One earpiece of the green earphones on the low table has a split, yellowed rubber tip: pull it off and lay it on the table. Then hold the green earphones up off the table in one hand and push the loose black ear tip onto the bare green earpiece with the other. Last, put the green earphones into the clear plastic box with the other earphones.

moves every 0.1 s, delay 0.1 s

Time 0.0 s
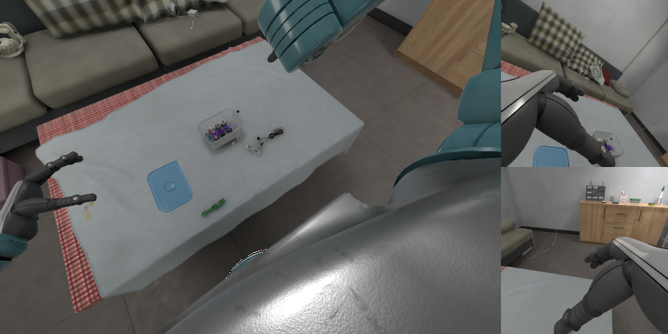C564 R523559349479575562590489543096t515488623i521606624m504606625e572502328 L408589287577521560562501421096t515512623i521394624m504394625e414594173

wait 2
R498502499499500501500
R496506498497499501500
R493510497496498502500
R490514496494498503500
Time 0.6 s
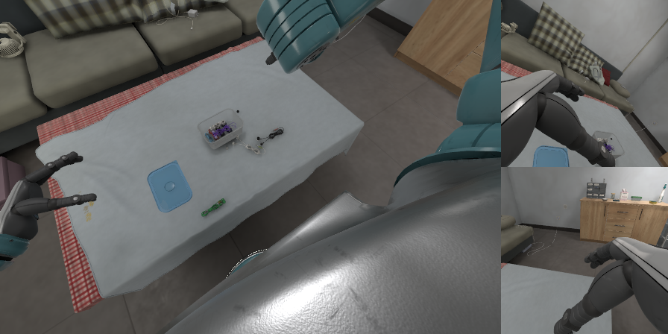C564 R522561348478577560589491544096t515488623i521606624m504606625e572503328 L408589287577521560562501421096t515512623i521394624m504394625e414594173

R487517494492498504500
R484521491490497506500e496512506
R481524488488497507500e494515507
R479526485486497507500e494516508
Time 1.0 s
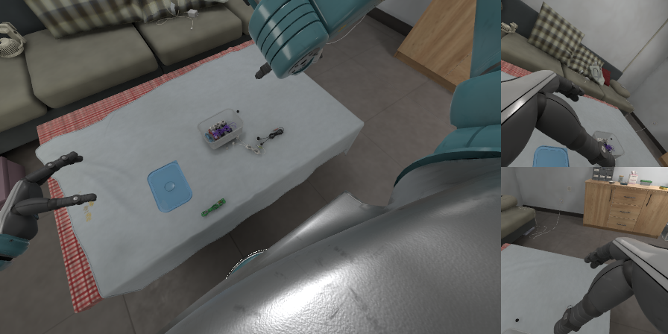C564 R516569344470582549588503548096t515488623i521606624m504606625e570506330 L408589287577521560562501421096t515512623i521394624m504394625e414594173

R476528482484497508500e492517507
R474530478483497510500e492519507
R472531474481497511500e493522507
R470531470479498512500e493524507
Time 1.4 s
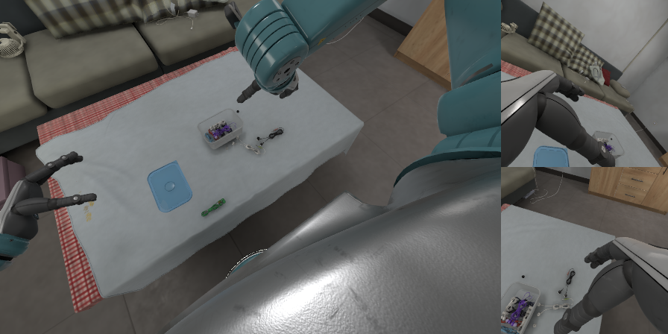C564 R505583337458586528584526547096t515488623i521606624m504606625e566514335 L408591289577521560561501421096t515512623i521394624m504394625e414596175

R468530467477499513500e493527506
R466527463475500515500e493530504
R465524459474502516500e496532504
R463520457473503516500e495534503
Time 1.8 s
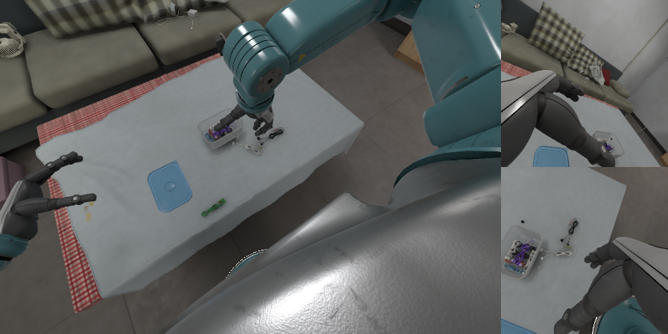C564 R490595321441581499576556533096t515488623i521606624m504606625e562526338 L408591289577521560561501421096t515512623i521394624m504394625e414595175

R462515457471505517500e496536500
R462509458470507518500e499538498
R462503461469509518500e500540496
R461498465468511518500e501542493
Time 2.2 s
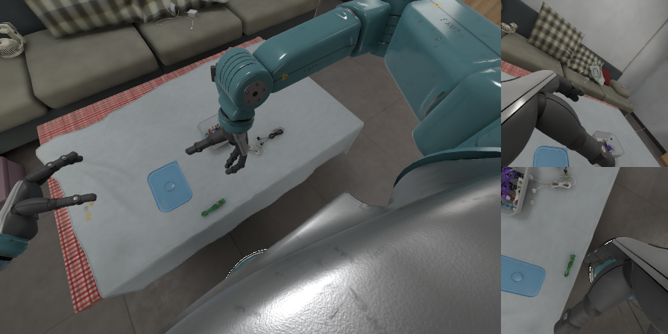C564 R473599302422558475560580497096t515488623i521606624m504606625e560541338 L408591289577521560561501421096t515512623i521394624m504394625e414596175

R461493472467514518500e503542490
R463489480467517518500e506542487
R465488491467520518500e508542484
R469487502467523517500e510542480
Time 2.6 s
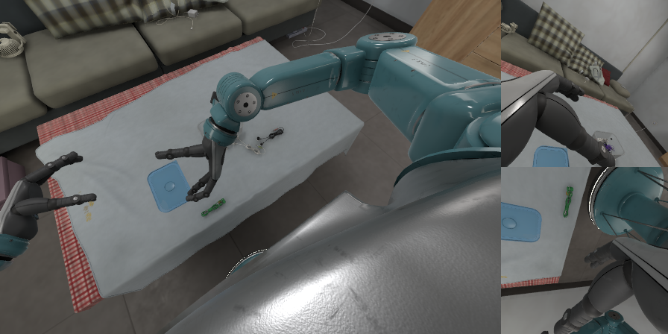C564 R456595291406522475533579448096t515488623i521606624m504606625e560558334 L408591289577521560561501421096t515512623i521394624m504394625e414595175

R473489514468525516500e512541477
R479494526469527515500e514539474
R487500536469530513500e516537471
R495504541467532511500e517534468
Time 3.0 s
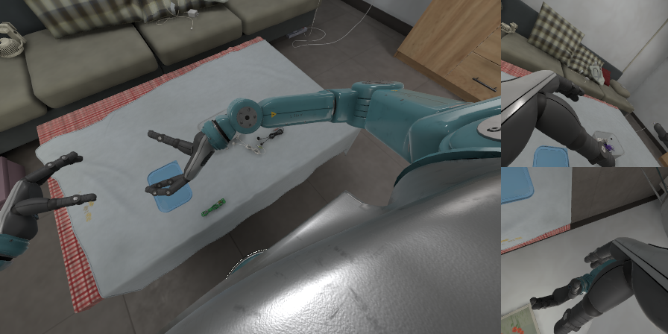C564 R445589298400496508491548413096t515488623i521606624m504606625e565574324 L408589287577521560562501421096t515512623i521394624m504394625e414594173

R502504540461532511500e517532466
R508499533452530511500e515529465
R512496524447525511500e513525466
R514497516447521510500e511521468
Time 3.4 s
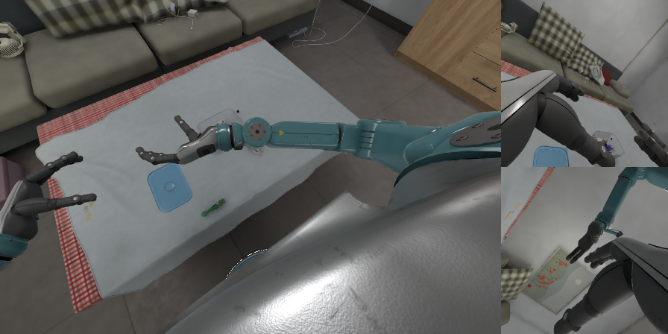C564 R447589315415503552448486416096t515488623i521606624m504606625e571588310 L408589287577521560562501421096t515512623i521394624m504394625e414594173

R516504513449519508500
R517511511450517506500
R518517508452516505500e509514469
R519523504454514503500e508512468
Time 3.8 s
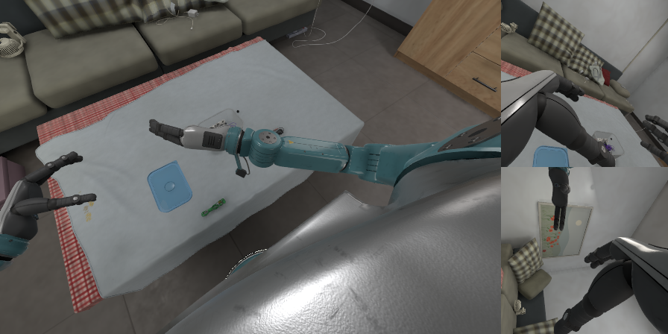C564 R455594321429539558435432466096t515488623i521606624m504606625e576595298 L408589287577521560561501421096t515512623i521394624m504394625e414594173

R520527499455513501500e509510469
R521529493457511500500e509508471
R520529487459510499500e509506472
R519527483462509498500e508504474
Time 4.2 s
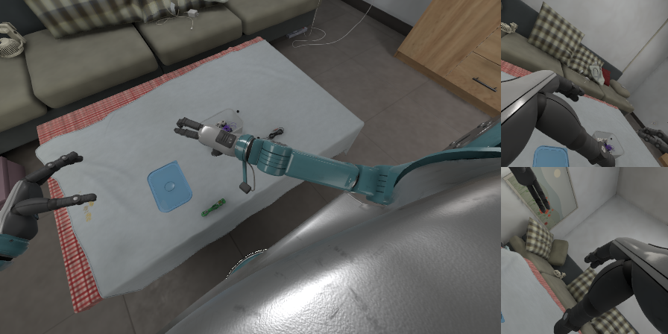C564 R464607319437570534435429526096t515488623i521606624m504606625e580599285 L408590287577521560562501421096t515512623i521394624m504394625e414594173

R518525480465507498500e508502475
R517522477467505498500e508501477
R516519476469504498500e507501479
R514515475472504498500e506500480
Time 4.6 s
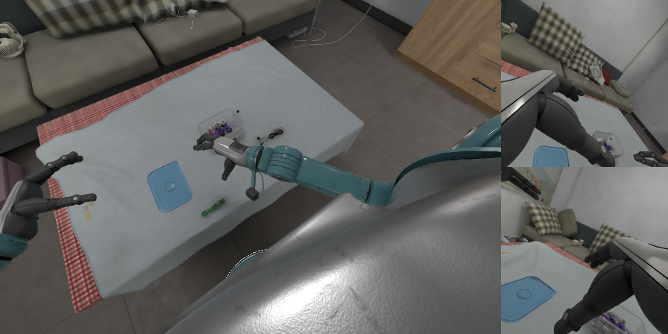C564 R472618310441581500438455564096t515488623i521606624m504606625e584601276 L408591289577521560561501421096t515512623i521394624m504394625e414596175

R513512476475503498500e506499482
R512508477478502498500e506498485
R510506479481501498500e505499487
R508504481484500499500e504499489
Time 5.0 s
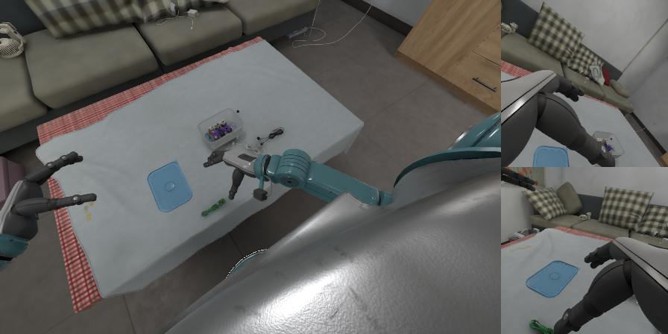C564 R477623299443578473440483578096t515488623i521606624m504606625e586601268 L408591289577521560561501421096t515512623i521394624m504394625e414596175

R507503485487500499500e504498491
R506502488490500499500e503498493
R504500491493500500500e502499495
R502501494495500500500
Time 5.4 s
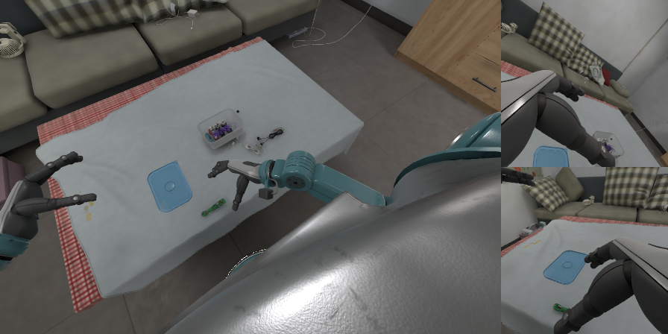C564 R480624292444572460440498580096t515488623i521606624m504606625e588600264 L408591289577521560561501421096t515512623i521394624m504394625e414596175

R501500498
hold
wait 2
Rm500497500
Ri498500500m500480498
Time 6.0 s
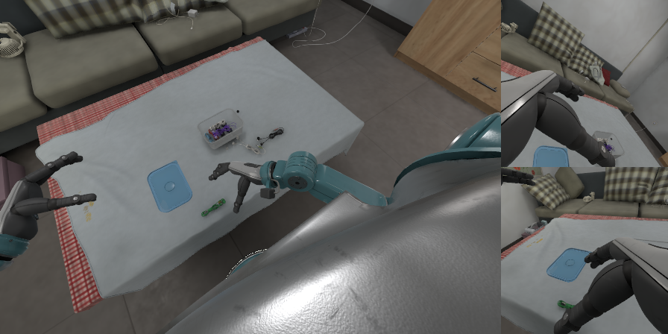C564 R480623289444571457439500580096t515488623i521606624m504606625e589599262 L408589287577521560562501421096t515512623i521394624m504394625e414594173

Ri496500500m500453483
Ri495500500m502445459
Rm502462455
Ri498500500m502485468
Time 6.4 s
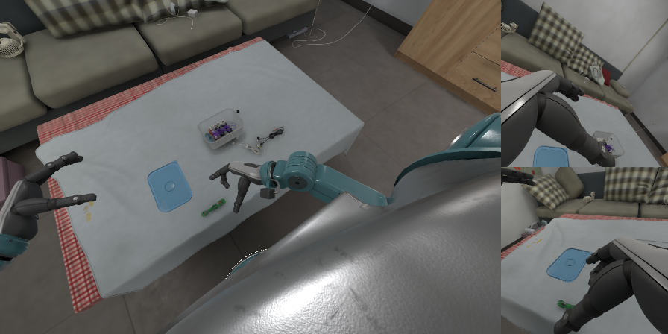C564 R480623289444571457439500580075t515488623i517605624m505550596e589599262 L408589287577521560562501421096t515512623i521394624m504394625e414594173

hold
hold
Rt500501500i500499500m500500499 L500501503496501497500t500499500i500501500m500501500
Rt500506501i500493501 L499503507492503494500t500494501i500506501m500507500
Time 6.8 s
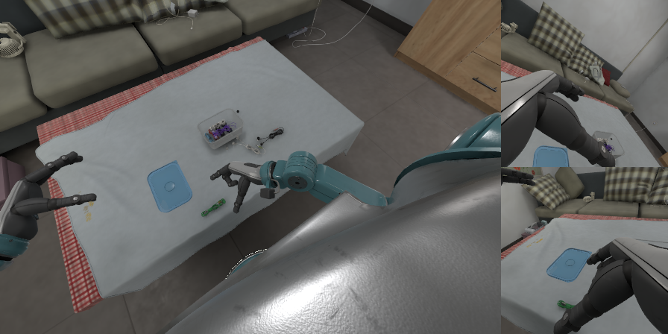C564 R480623289444571457439500580071t515488623i516605624m506543575e589599262 L409589287577521560561500421096t515512623i521394624m504394625e414594173

Rt500511501i500488501 L499506513485506489500t500489501i500511501m500512500
Rt500515501i500485501 L499508518480508484500t500485501i500514501m500512500
Rt500513500i500486500 L498510520477509482500t500487500i500512500m500512500
Rt500512500i500487500 L498510520476509482500t500488500i500511500m500512500
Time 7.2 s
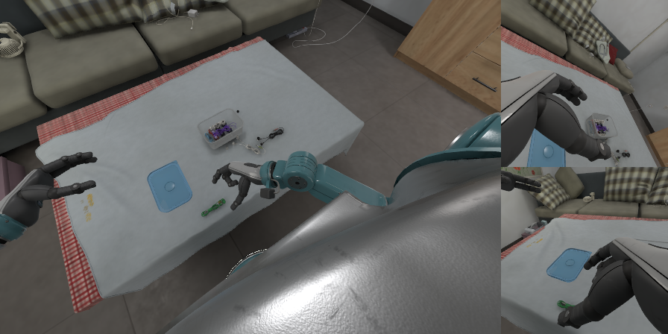C564 R480623289444571457440500580050t515501624i516590625m506543575e589599262 L409592292586518547551470419076t515498625i521408626m504406625e406591181

Rt500513500i500488500 L499510520476508482500t500488500i500511500m500512500
Rt500513500i500489500 L499510520477508483500t500499500i500506500
Rt500510500i500495500 L499510520477509483500t500491500i500504500m500502500
Rt500502500i500497500 L499511520476509482500t500499500m500502500
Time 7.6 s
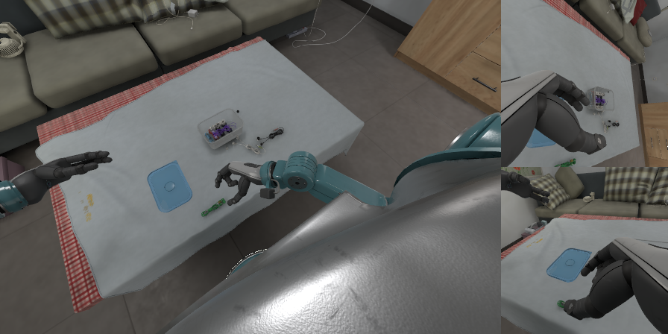C564 R480623289444571457440500580027t515517624i516575625m506543575e589599262 L408596300595507531527433431054t515489625i521420626m504419625e399585199

R500500500500500499500t500502500 L500511520477508483500t500497500i500504500m500504500
Ri500496500 L500510518479508484500t500496499i500505499m500503499
Rt499500500i500499500 L500508514483507488500t500499500i500501500m500501500
Rt500505499i500496499m500500499 L500506510488504492500t500496500i500503500m500502500
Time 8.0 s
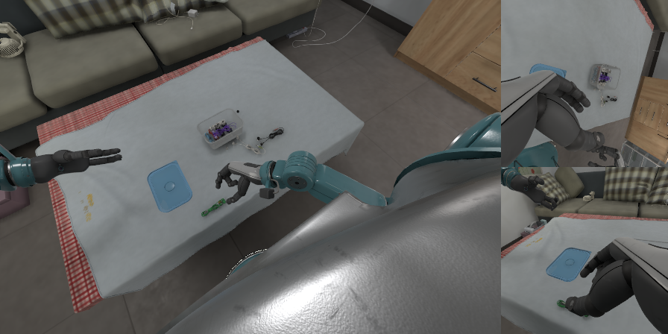C564 R480623289444571458440500580023t515519624i516572625m506543575e588599262 L408600308598490519499411455045t515483624i521424625m504422625e398577222

Rt500501500i499501500m500501500 L500504505493502496500t501486498i500509499m500506499
Lt500499500i500499500m500501500
L499500500499500500500i500497500
Lt499507501
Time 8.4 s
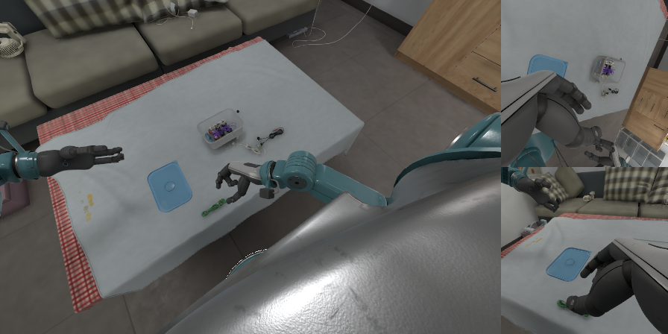C564 R480623289444571457440500580023t515521624i515573625m506544574e588599261 L408601310598486517493407463037t516477624i521427625m504425625e400571233

L500501500
R500505500e500503499 L500506500e501507500
R500512500e500509500 L500514500e502520500
R500520500e500515500 L500522501499500499500e502532500
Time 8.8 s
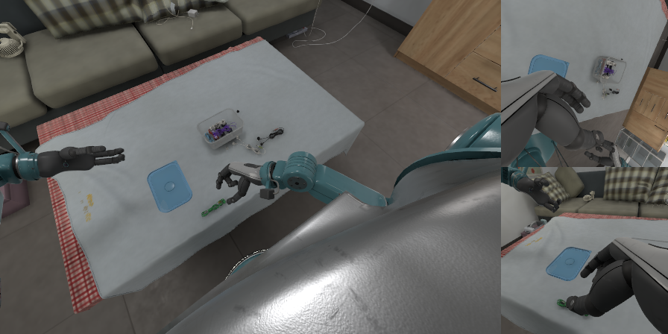C564 R481624289444571457440500580023t515520624i515573625m506544574e588599261 L408602309598486517493407463043t515482624i521424625m504424625e400571233

R500526500e501518501 L499527501e501537500
R500527500500500500500e501519501 L499528500e501538499
R500524500m500499500e500518500 L500524500e500537498
R500520500e500518500 L501520500e499535497
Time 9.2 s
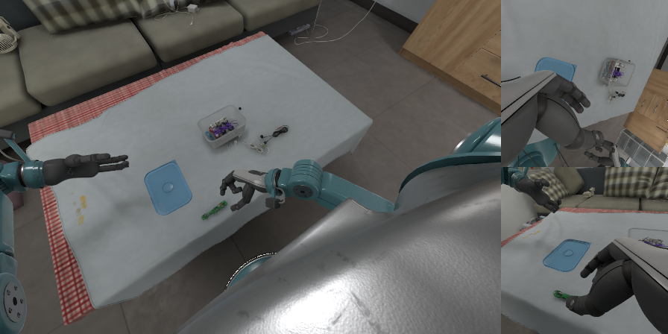C564 R485624284445571457440501580023t515520624i515573625m506544574e593596256 L412603305598486517492407464043t515482624i521424625m504424625e405575228

R500519500e500517500 L500518500e499534497
R500518500e500517500 L500516500501500500500e499534497
R500513500e500516500 L500510500e499531498
R500504500 L500503499e501518499
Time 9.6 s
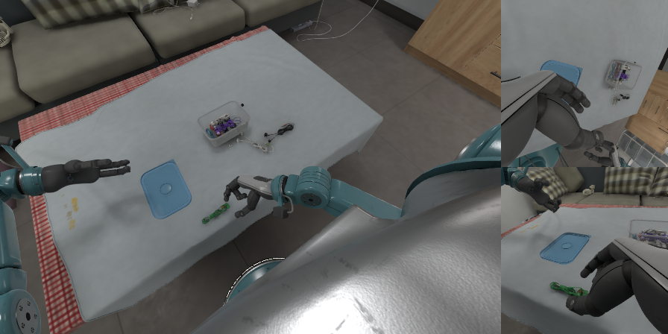C564 R489624280444571458440501580023t515520624i515573625m506543574e597595251 L416602300598486516493407464043t515482624i521424625m504424625e408582223

hold
R500499500501500501500
L500501500500500500500
hold
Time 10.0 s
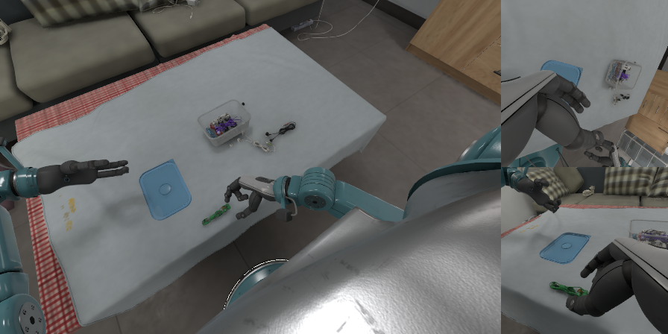C564 R490621281444571458440500580023t515520624i515573625m506543574e598594253 L418599301598486516493407463044t515482624i521424625m504424625e410583224

R499501500
R495504499
R489508498500501500500
R480513495
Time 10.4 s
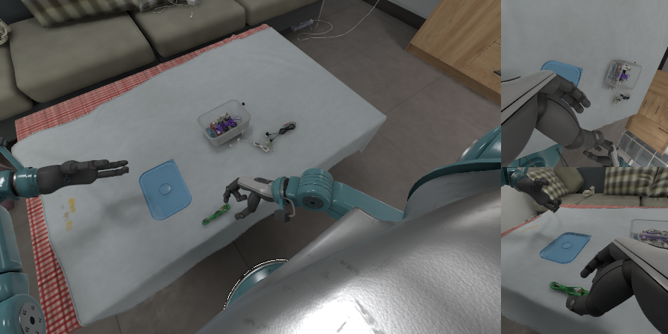C564 R488622281444571458440500580023t515520624i515573625m506543574e597594252 L418599301598486517493407463044t515482624i521424625m504424625e410583223

R473518493499501500500
R469521493499502500500
R470521493
R476518494e479508498
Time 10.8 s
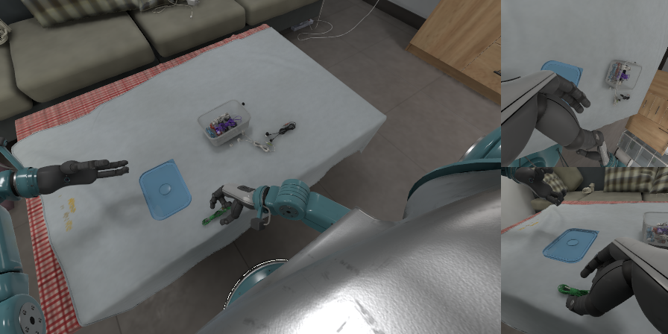C564 R477629278443571459442500581023t515520624i515573625m506543574e586599248 L418599301598486517493407463044t515482624i521424625m504424625e410583223

R483515495500501500500e488505505
R489514496e493503504
R493512496e495502501
R496510497e498501502
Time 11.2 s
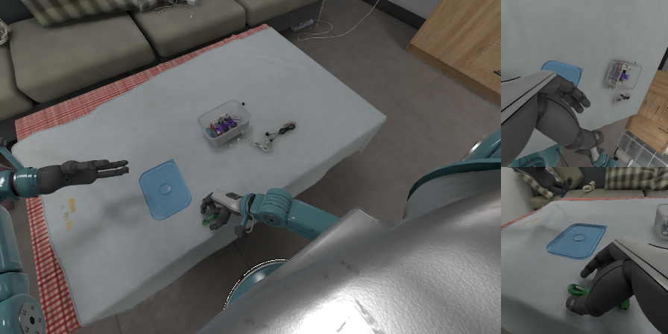C564 R470636276442571459443500582023t515520624i515573625m506543574e580602249 L418599301598486517493407463044t515482624i521424625m504424625e410583223

R498508498e500501504
R499506499e501501506
Re501501506
hold
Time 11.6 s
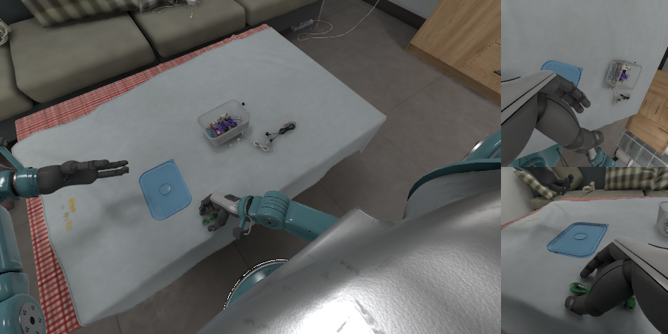C564 R469637276442570460443500582023t517520624i515572625m506543574e579602250 L418599301598486517493407463044t515482624i521424625m504424625e410583223

R501506498t498501500
Rt497501500i499502501
hold
Rt498504500i500498500
Rt499505500i500494500
hold
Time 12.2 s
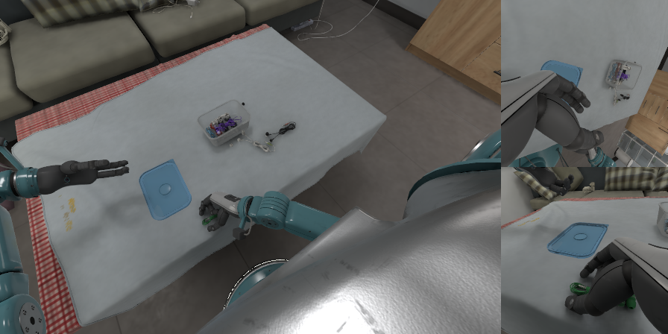C564 R469637276441570460443499582022t517521625i516572626m506543574e580602251 L418599301598486517493407463044t515482624i521424625m504424625e410583223

Rt498506500
R501506498t498505500i499493500
Rt498505499i499492499
Rt498506499i500491499
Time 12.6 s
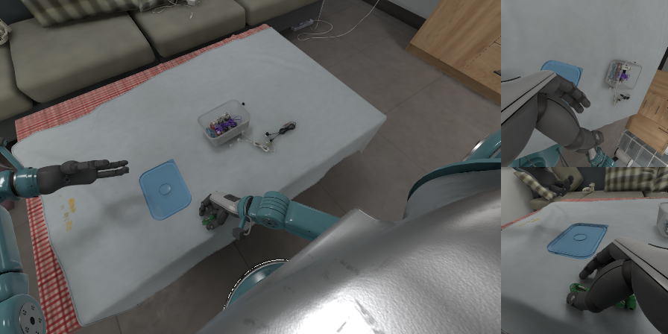C564 R468637276441570460443499582015t517526625i515569627m506543574e580602251 L418599301598486517493407463044t515482624i521424625m504424625e410583223

Ri500490499
hold
Rt499503500i500492499
Rt499499500i500494499
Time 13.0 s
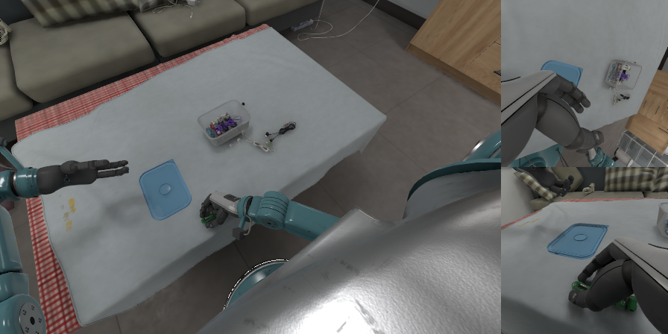C564 R468637276441570460443499582008t516530624i516564627m506543574e579603251 L418599301598486517493407463044t515482624i521424625m504424625e410583223

Rt500507498i501488496m500500499
Rt500515495i502481493m500500497
Rt501520493i503477491
Rt501520493i504479492m500500497
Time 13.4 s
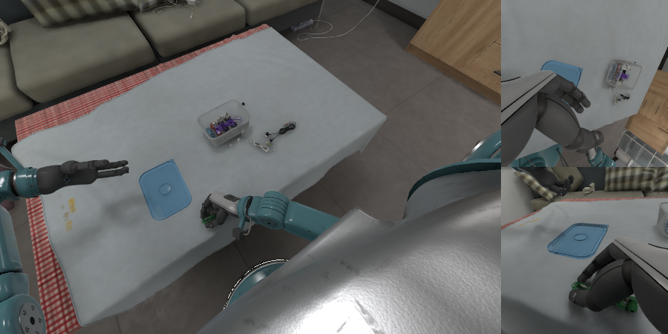C564 R468637276441570460443499582006t516531624i515560626m506543572e579603251 L418599301598486517493407463044t515482624i521424625m504424625e410583223

R502504498m500500497 L501501500499499499500
R502501498m500500497 L503501499498498499500
R501491499t500518494m500500497 L506502498497497497500
R500480500501499501500 L507502497496496496500
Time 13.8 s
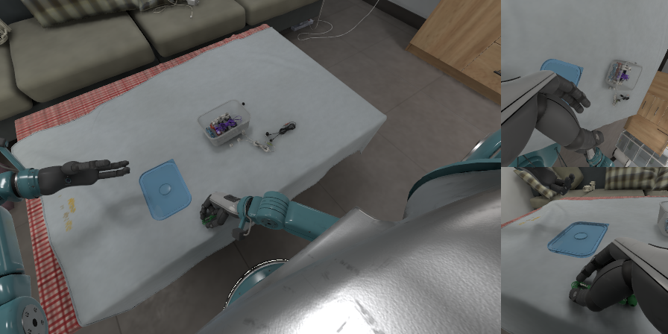C564 R469637275442571459443500582005t516532624i518561626m506543569e580602251 L419599301597485519492407465044t515482624i521424625m504424625e410584223

R498472504503495505500t501512496i500484494m500500497 L509502497495496495500
R495470507504491510500t502507498i499490496m500500497 L510503497494495495500
R491473510506487516500i500490497m500500497 L510503497494495495500
R489479511508484520500t503510498i501489497 L509503496494495495500
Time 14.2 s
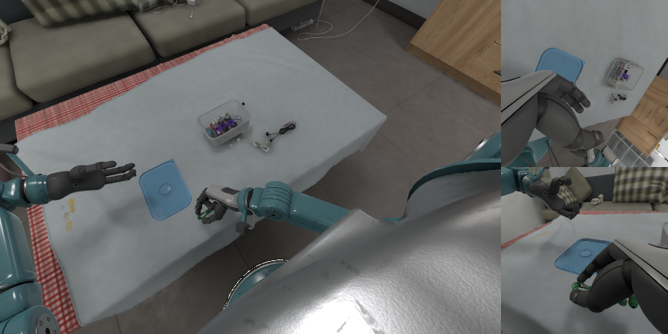C564 R467625277439567457436490576006t515531624i516560625m506543565e581602257 L422600300594480527488405472044t515482624i521424625m504424625e413588219

R488483513508482521500i501490497m500501498 L509503497494495495500
R488484513508483521500t502514496i502486495 L509503497495495495500
R490487514507486518500t502516495i503484494m500501499 L507502497495496496500
R493490514506488515500t502518494i503483494 L506502497496497497500
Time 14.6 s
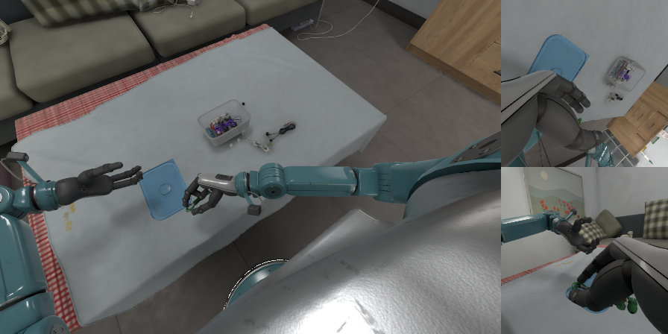C564 R461617281432553449427461556006t516531624i516560626m506544563e584596289 L426601299590476535483404478044t515482624i521424625m504424625e416592214

R493490513505489514500t502521493i503480492e473461562 L506502498496497497500
R491488513506487517500t502519494i503482493e467467545 L507502498496496496500
R489485512508483520500t501516495i503484494e460473535 L509503497495495495500
R487483513509481521500t501518494i503482493 L510503496494495495500
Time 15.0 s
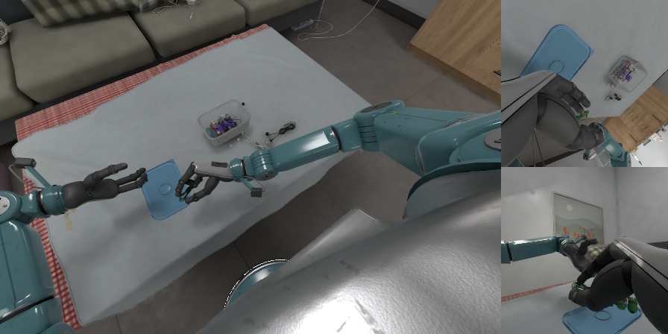C564 R458612287431542441431439538006t517531624i516560626m506545563e573581316 L429601298587474542479404483044t515482624i521424625m504424625e419595212

R487482513509481521500t502520493i503480492 L509502497495496495500
R486481514509481522500 L506501498496497497500
R485481515509481523500 L504501499497498498500
R485482514509482522500 L502501499
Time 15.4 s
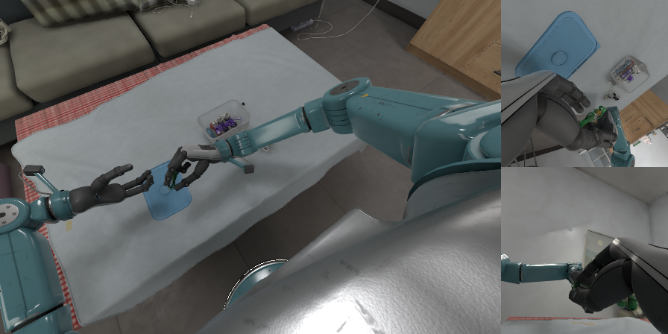C564 R452604293438530427447416510006t516531624i517560626m506545563e554574324 L432602297583472549474404489044t515482624i521424625m504424625e422597208

R487484512508483520500
R491488509506487515500
R494492506504492510500
R497496504502497505500t502518494i501482493
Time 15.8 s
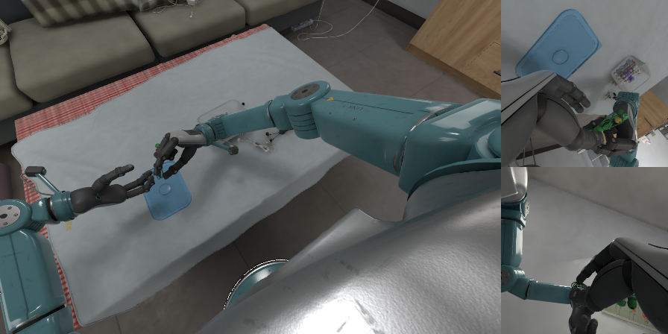C564 R448598297449523417470405492006t516531624i518560626m506545563e533573320 L432602297582472549474404490044t515482624i521424625m504424625e423598208

Rt502511497i500488496
Rt501509498i500491497
R500500500
L501500500t500499500m500501500
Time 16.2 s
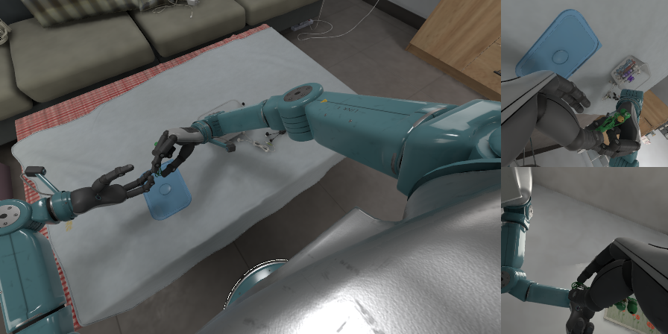C564 R448597297449523417473404490007t517530624i516560626m506545563e528573318 L432602297582472549474404490044t515482624i521424625m504424625e423598208

L504499503
L508498506499500499500
R500500500 L514496510497500499500
L518495513496500499500
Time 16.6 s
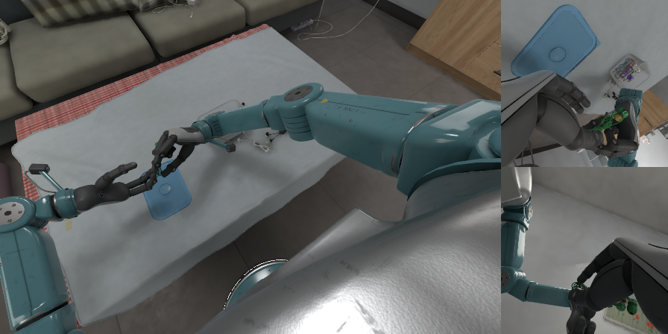C564 R448597298449523417473404490007t517530624i516560626m506545563e529573318 L435602299582472550473404491042t515481624i521424625m504425625e423598208

L518495513
L515497510
L511497507499500500500
L508497505e498499502
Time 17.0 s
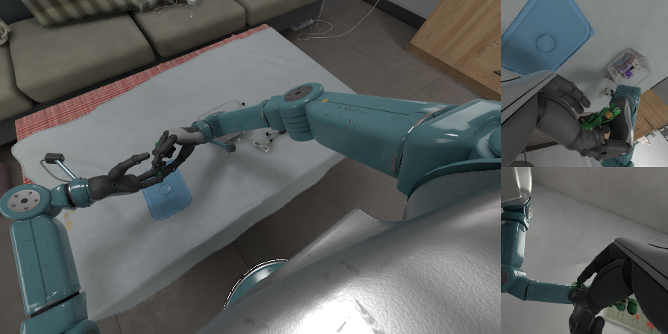C564 R448597298449523417473404490007t517530624i516560626m506545563e529573318 L442600304582473550472404494042t515481624i521424625m504425625e426598212

L505498503e494498499
Le494498498
hold
hold
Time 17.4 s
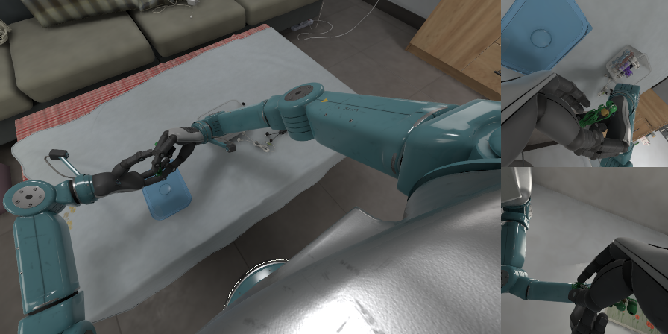C564 R448597297449523417473404490007t517530624i516560626m506545563e529572318 L443599305582473550472404494042t515481624i521424625m504425625e425597212

hold
Lt500495500i500505500m500505500
hold
Lt500495500m500505500
Lt500496500i500504500m500505500
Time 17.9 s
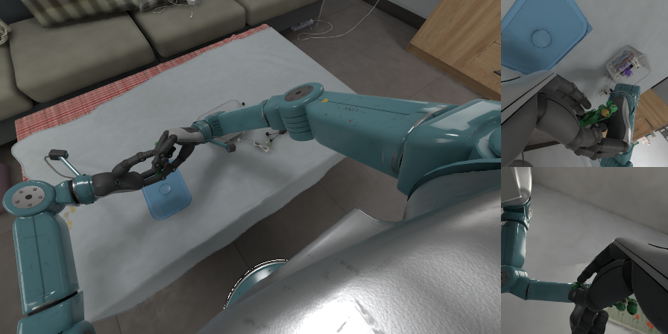C564 R448597298449523417473404490007t517530624i516560626m506545563e529572318 L443599305582473550472404494034t515477624i521428625m504429625e424597212

Lt500496500i500504500m500505500
Rt499510497 Lt500496500i500504500m500505500
Lt500495500i500504500m500505500
Lt500495500i500504500m500505500
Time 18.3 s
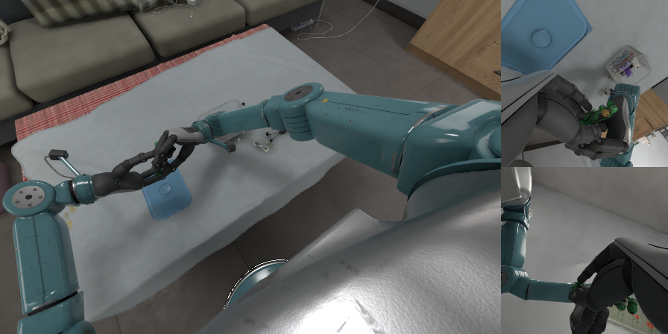C564 R448597298449523417473404490007t516531624i516560626m506545563e529572318 L443599305582473550472404494024t515473625i521433625m504435625e424597212

Lt500495500i500504500m500505500
Lt499500500i500504500m500505500
Lt500501500i500505500m500505500
Li500499500m500505500
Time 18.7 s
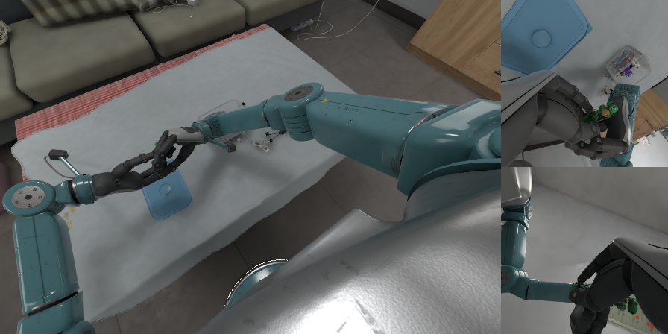C564 R448597298449523417473404490007t516531624i516560626m506545563e529572318 L443599305582473550472404494017t515471625i521437625m504441625e424597212

Li500498500m500505500
Lt500494498i500503499m500501499
Lt501486496i500509498m500502498
Lt502479494i499513496m500505497
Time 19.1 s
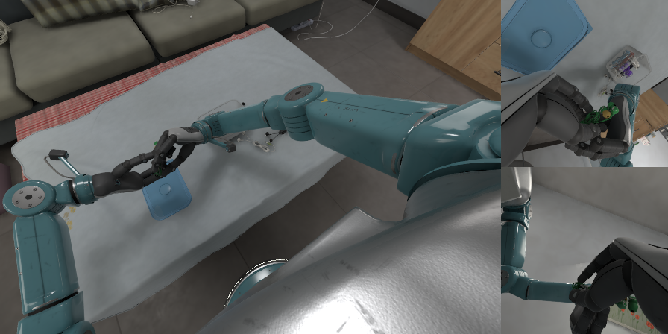C564 R448597298449523417473404490007t516531624i516561626m506545563e529572318 L443599305582473550473404494015t515471624i521439625m504443626e424597212

Lt502479494i499513496m500507497
hold
Lt502481494
hold
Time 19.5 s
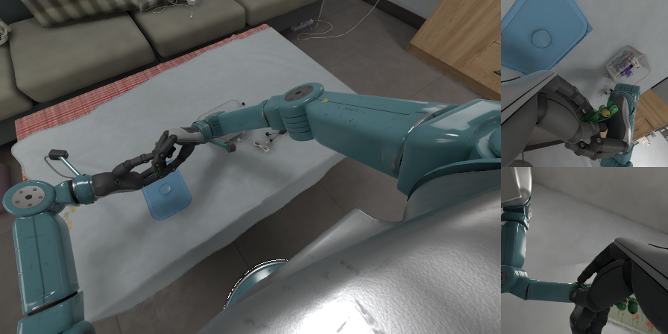C564 R448597298449523417473404490007t516531624i516561626m506545563e529572318 L443599305582473550473404494012t515468624i521439625m504443625e424597212

hold
Rt500509497i501493498
Rt500499500i500505501m500500501
Rt499481503i499521503m500498503
Rt498465501i498533501m500499507
Rt499462498i499531498m500499509
